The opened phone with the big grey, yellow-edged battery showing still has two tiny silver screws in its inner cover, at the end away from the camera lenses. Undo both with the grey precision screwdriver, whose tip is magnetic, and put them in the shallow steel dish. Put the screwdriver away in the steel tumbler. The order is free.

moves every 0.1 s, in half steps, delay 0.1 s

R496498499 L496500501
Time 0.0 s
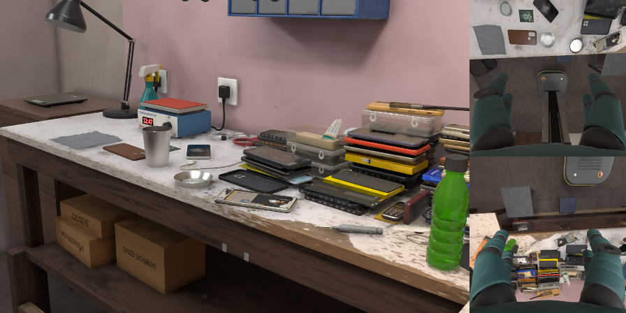C516 R497493428500600500429500571112t519434631i519566631m481566631r481434631e469459359 L443490534500600500571500429112t519566631i519434631m481434631r481566631e367447534

R496502501 L496502499
R496512501e501510503 L496512499e503514499
R497526501e501524503 L496526499e503528499
R498542499e501540503 L497542501e503544499
R498556499e500552500 L497556501e502554501
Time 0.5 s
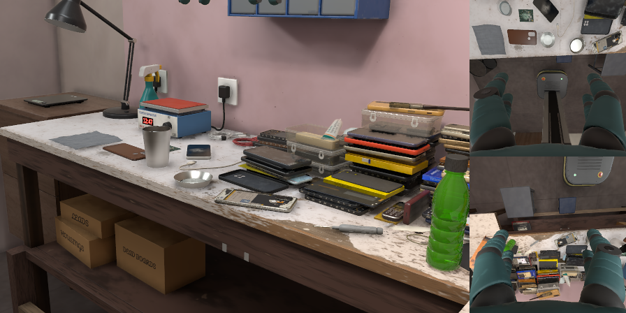C516 R497495428500600500429500571112t519434631i519566631m481566631r481434631e469460359 L443491534500600500571500429112t519566631i519434631m481434631r481566631e367448534

R496560499e500556500 L497562501e502558501
R496560499e500556500 L496560499e502558501
R496556499e501554503 L496558499e502558501
R497552501e501550503 L496552499e503554499
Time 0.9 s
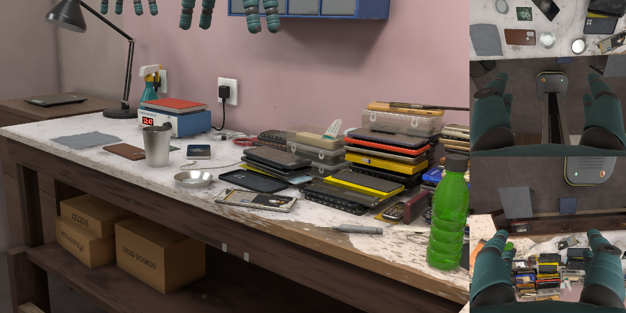C516 R497504427500600500429500571112t519434631i519566631m481566631r481434631e469469359 L443500534500600500571500429112t519566631i519434631m481434631r481566631e367457534

R497550501e501548503 L496550501e503554499
R497548501e501548503 L496548501e503552497
R496550499e501552503 L496552501e503554499
R496548499e501550503 L496550499e503554499
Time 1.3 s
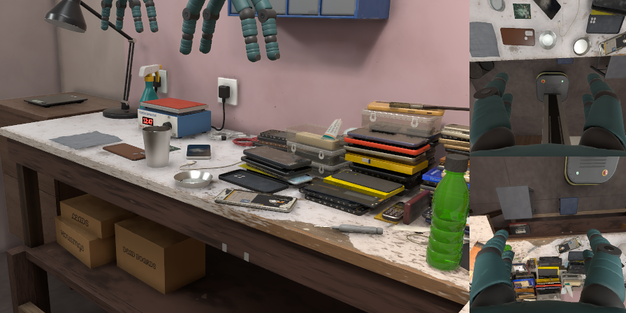C516 R497512428500600500429500571112t519434631i519566631m481566631r481434631e469477359 L443508534500600500571500429112t519566631i519434631m481434631r481566631e367465534

R496550499e501550503 L496552499e503554499
R498550499e501550503 L498552499e503554499
R497548501e501548503 L497550501e503552497
R497550501e501550503 L497550501e503554499
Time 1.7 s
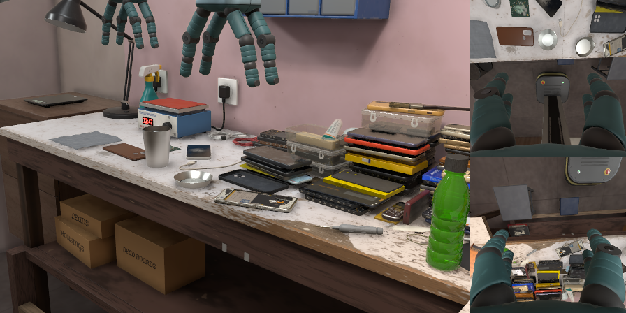C516 R497521427500600500429500571112t519434631i519566631m481566631r481434631e469485359 L443517534500600500571500429112t519566631i519434631m481434631r481566631e367473534

R497548501e501548503 L496550501e503552499
R496550499e499550502 L496550499e503552499
R496544499e499548502 L496546499e503550497
R496536499e501544504 L498536499e504546495
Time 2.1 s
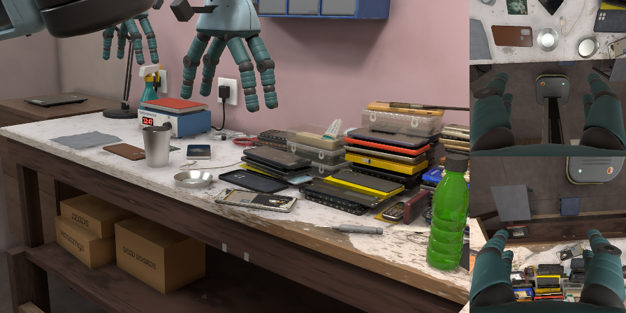C516 R497529428500600500429500571112t519434631i519566631m481566631r481434631e469493359 L443525534500600500571500429112t519566631i519434631m481434631r481566631e367481534

Le504532495
hold
hold
hold
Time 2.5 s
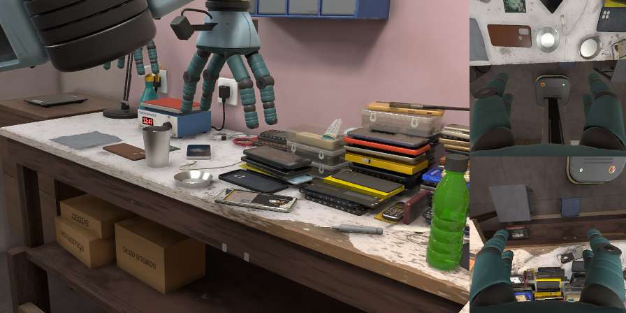C516 R497533427500600500430500571112t519434631i519566631m481566631r481434631e469499359 L443529534500600500571500429112t519566631i519434631m481434631r481566631e367487534

hold
R512508507501506498500t500511500i500490500m500490500r500510500
R529518513501514498500t500512500i500488500m500488500r500512500
R553532523501526498500t500511500i500489500m500489500r500511500e516486531
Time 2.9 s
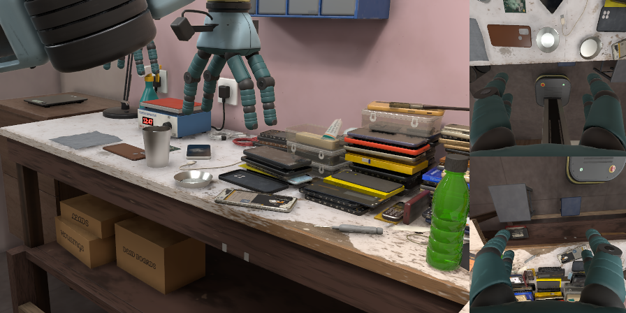C516 R498533428500600500430500571111t519437631i519564631m481564631r481436631e469499360 L443529534500600500571500429112t519566631i519434631m481434631r481566631e367487534

R571542532501536496500t500510499i500490499m500490499r500510499e521484542
R585548537501542496500t500511500i500489500m500489500r500511500e527484554
R591552541502544494500t500511500i500489500m500489500r500511500e527482561
R593552542502546494500t500512500i500489500m500489500r500511500e531492568
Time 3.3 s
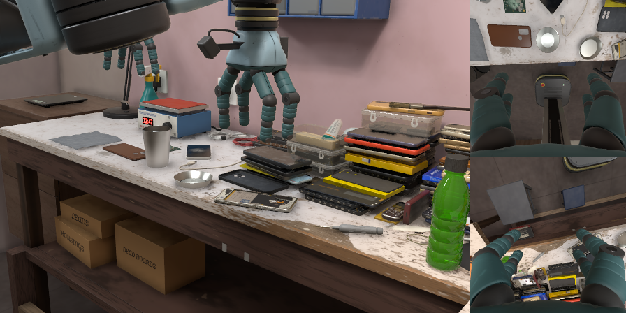C516 R509540433501600500445500583078t519454631i519548631m481548631r481452631e472496365 L443529534500600500571500429112t519566631i519434631m481434631r481566631e367487534

R593554542502546494500t500511500i500489500m500489500r500511500
R593554542502546494500t500512500i500489500m500489500r500511500
R592556540503546492500t500512500i500489500m500489500r500511500
R590558539503546492500t500505500i500488500m500488500r500512500
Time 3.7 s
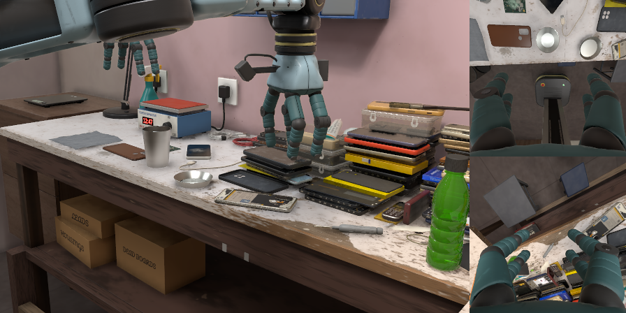C516 R522548438502600500464501593055t519466631i519537631m481537631r481463631e476495376 L443529534500600500571500429112t519566631i519434631m481434631r481566631e367487534

R588562538503546492500t500505500i500495500m500495500r500505500
R586566538503546492500i500495500m500495500r500505500
R582572538502546494500t500508498i500490497m500490497r500510497
R571582532500544494500t500501499i500498499m500498499r500502499
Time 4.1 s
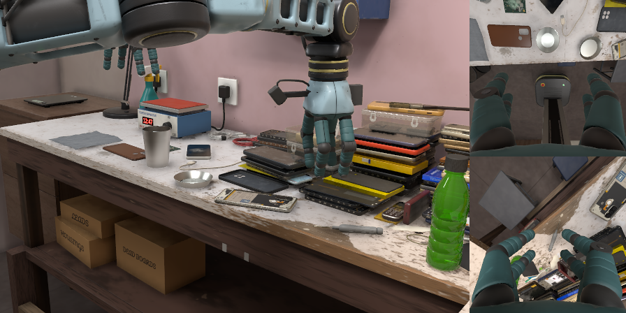C516 R538559445504600500491501600037t519474631i519528632m481528632r481472632e480496390 L443529534500600500571500429112t519566631i519434631m481434631r481566631e367487534

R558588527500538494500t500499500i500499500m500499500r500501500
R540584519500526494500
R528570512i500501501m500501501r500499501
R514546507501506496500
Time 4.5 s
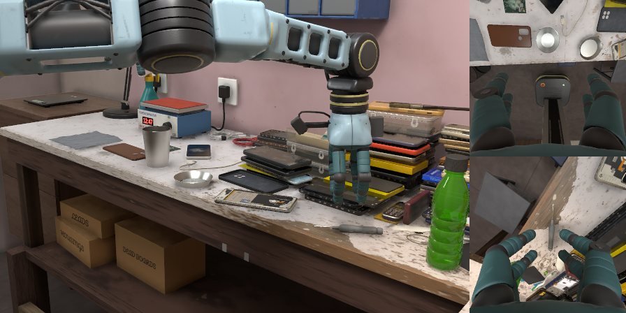C516 R548572449506600499510501600034t519475631i519525631m481525631r481475631e481505406 L443530534500600500571500429112t519566631i519434631m481434631r481566631e367487534

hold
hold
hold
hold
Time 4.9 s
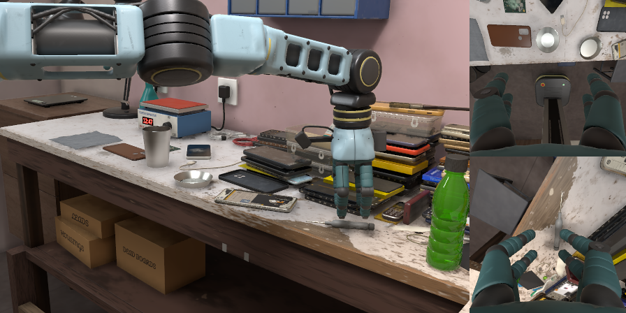C516 R549576450507600499511500599034t519475631i519525631m481525631r481475631e480509411 L443529534500600500571500429112t519566631i519434631m481434631r481566631e367487534

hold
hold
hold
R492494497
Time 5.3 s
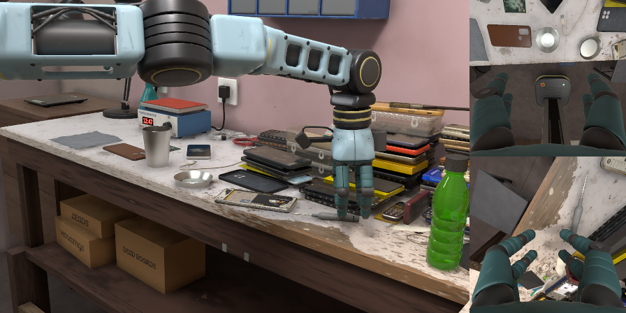C516 R549576450507600499511500599034t519475631i519525631m481525631r481475631e480509411 L443530534500600500571500429112t519566631i519434631m481434631r481566631e367487534

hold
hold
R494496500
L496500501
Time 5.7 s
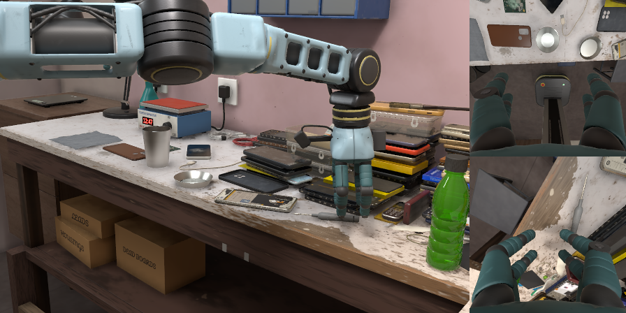C516 R549576450507600499511500599034t519475631i519525631m481525631r481475631e480508410 L443530534500600500571500429112t519566631i519434631m481434631r481566631e367487534

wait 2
R492498510t500503500i500496500m500496500r500504500
R486498522501502498500t500505499i500492498m500492498r500508498
R479500541501506498500t500517495i500473490m500473490r500527490
R473500556501508498500t500505499i500492498m500492498r500508498
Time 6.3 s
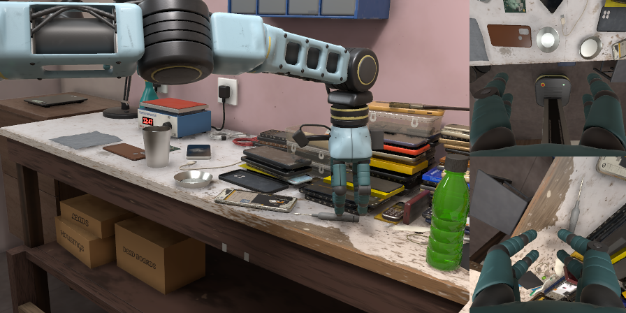C516 R548576452507600499512500599026t519478630i519520630m481520630r481480630e480508411 L443530534500600500571500429112t519566631i519434631m481434631r481566631e367487534

R470504566499508497500t500514495i500480491m500480491r500520491
R470512566499508497500t500493503i500513505m500513505r500487505
R478520549
R485526529m500514505r500486505
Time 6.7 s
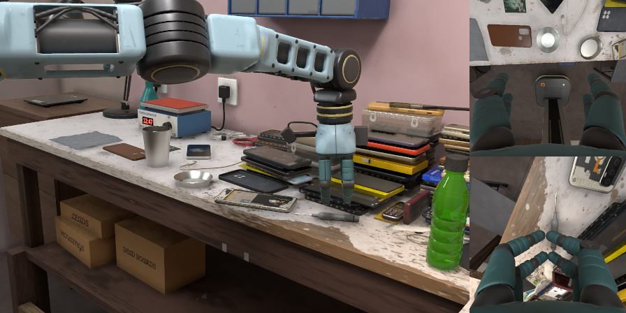C516 R545577460508600498516500599000t519489628i519505626m481507626r481493626e479509416 L443530534500600500571500429112t519566631i519434631m481434631r481566631e367487534

R492522510
Ri500503500
Rm500501500r500499500
hold
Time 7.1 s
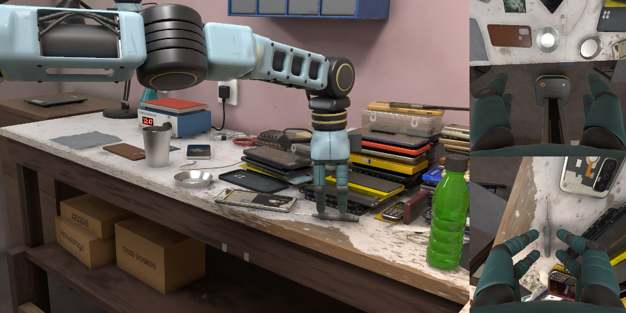C516 R544581464509600498517500599025t519480631i519521631m481521631r481479631e478512420 L443530534500600500571500429112t519566631i519434631m481434631r481566631e367487534

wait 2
R496500499
R496504499
R496508499
R496508499
R496508499
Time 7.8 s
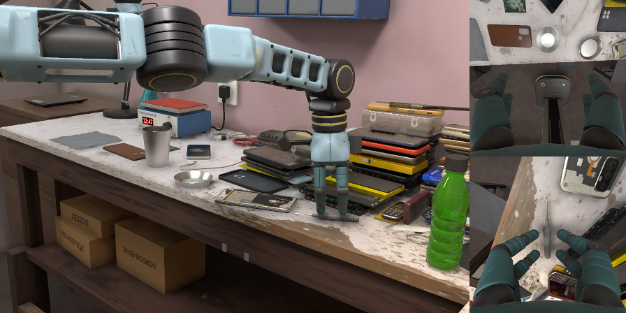C516 R544581464509600498517500599025t519480631i519521631m481521631r481479631e478512420 L443530534500600500571500429112t519566631i519434631m481434631r481566631e367487534

R496508499
R496508499
R496508499
R496508499
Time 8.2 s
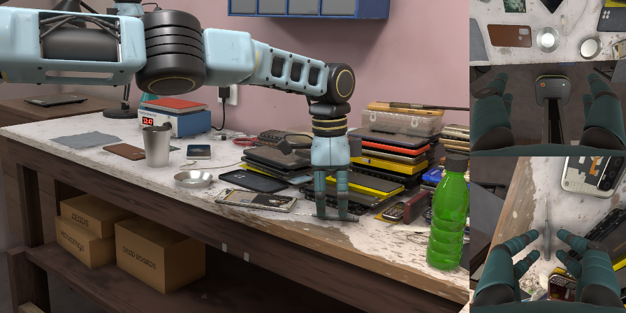C516 R544583464509600498517500599025t519480631i519521631m481521631r481479631e477514421 L443530534500600500571500429112t519566631i519434631m481434631r481566631e367487534

R496508499
R494508498
R495508496
R495510496
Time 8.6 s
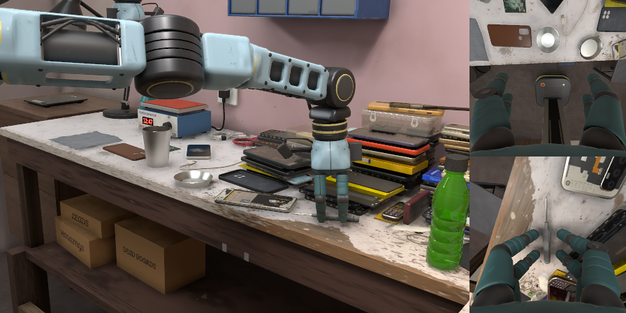C516 R544585464509600498517500599025t519480631i519521631m481521631r481479631e477515422 L443530534500600500571500429112t519566631i519434631m481434631r481566631e367487534

R497510497
R494498498
Rt500499500
hold
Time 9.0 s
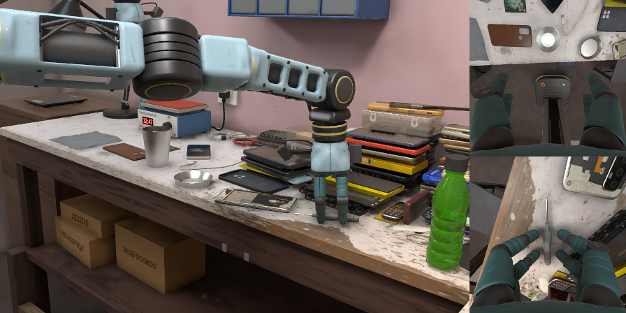C516 R544585464509600498517500599025t519480631i519521631m481521631r481479631e477516423 L443529534500600500571500429112t519566631i519434631m481434631r481566631e367487534

R496498499i500499501
Rt500499501
hold
Rt500502500i500497500m500497500r500503500
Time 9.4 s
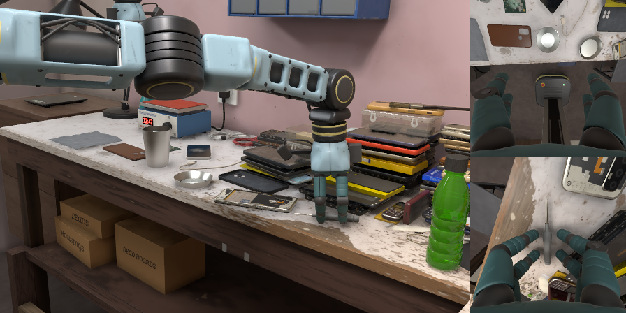C516 R544585464509600498517500599025t519479631i519521631m481521631r481479631e477515422 L443530534500600500571500429112t519566631i519434631m481434631r481566631e367487534

Rt500506500i500494500m500495500r500505500
R496498499m500495500r500505500
Rt500506500i500494500m500495500r500505500
Rt500506500i500494500m500495500r500505500
